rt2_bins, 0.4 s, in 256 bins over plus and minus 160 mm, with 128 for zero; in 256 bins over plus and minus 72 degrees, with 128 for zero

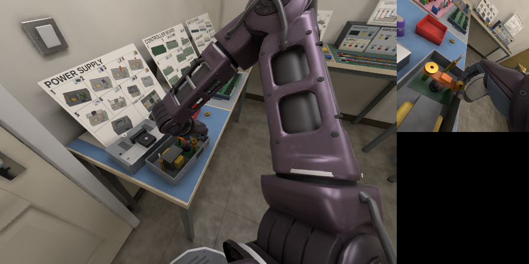R 428 -208 82, 0 0 -100, 33 -94 -1, 17, tips 13 25 104, 20 54 105, 5 54 104, -9 34 54, -18 33 49. Base. Head -31 46. Camera 121 -44 483, 60 -36 -72, -51 -86 0

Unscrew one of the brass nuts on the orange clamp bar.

0 128 128 128 127 128 159 250 128 128 128 128 128 128 128 128 128 128 128 126 128 128 126 128 128 128 128 128
